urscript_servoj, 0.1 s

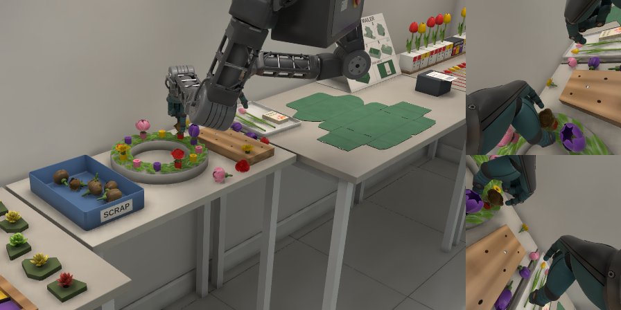R joints -17 18 -37 120 -44 -95 43, 313 -213 146, -15 -48 -87, 95 -30 0, 47, tips 15 4 125, 15 89 125, 6 44 75, -10 41 66. L joints 15 11 -51 88 20 -52 -2, 436 -63 89, -1 0 -100, -64 77 0, 36, tips 15 -12 124, 15 -81 125, 6 -44 74, -10 -40 66. Torso joints 532. Base. Camera -508 1560 866, 38 -82 -43, -90 -44 4
servoj([-0.3011, 0.3117, -0.6468, 2.0984, -0.7595, -1.6616, 0.7568]) # right
rq_move(129) # right
set_thumb([0.015, 0.004, 0.125]) # right
set_index([0.015, 0.089, 0.125]) # right
set_middle([0.006, 0.044, 0.075]) # right
set_ring([-0.010, 0.041, 0.066]) # right
servoj([0.2667, 0.1861, -0.8857, 1.5275, 0.3484, -0.9156, -0.0361]) # left
rq_move(161) # left
set_thumb([0.015, -0.012, 0.124]) # left
set_index([0.015, -0.081, 0.125]) # left
set_middle([0.006, -0.044, 0.074]) # left
set_ring([-0.010, -0.040, 0.066]) # left
set_torso([0.532])
set_base([0.000, 0.000, 0.0000])

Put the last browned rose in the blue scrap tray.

servoj([0.2646, 0.1827, -0.8879, 1.5076, 0.3473, -0.8961, -0.0405]) # left
rq_move(160) # left
set_thumb([0.015, -0.011, 0.124]) # left
set_base([0.000, 0.000, 0.0001])
